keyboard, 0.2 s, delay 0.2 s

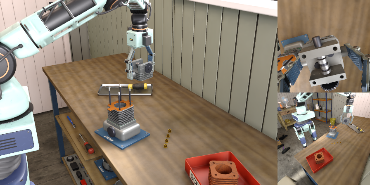R -4 460 1231, 0 100 1, 73 0 68, 107. Base. Camera 680, -1 41 91, 100 3 0

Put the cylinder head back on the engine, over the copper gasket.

> a24 r2 s38 x10
